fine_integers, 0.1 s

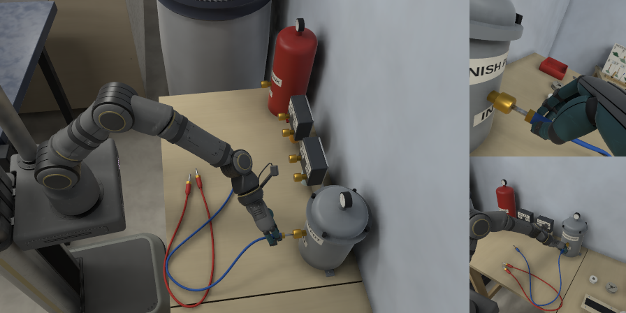R 563 -257 122, 41 -22 -89, -11 -97 19, 10, tips 14 28 104, 18 50 105, 3 51 106. Base. Camera 325 -666 1130, 16 55 -82, 97 -24 3
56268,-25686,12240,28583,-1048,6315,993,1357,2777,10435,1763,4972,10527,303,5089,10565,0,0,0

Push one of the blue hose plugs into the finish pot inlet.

56252,-25708,12268,28582,-1060,6314,0,1557,4677,9735,1752,3885,10041,414,4299,10174,-2,5,0
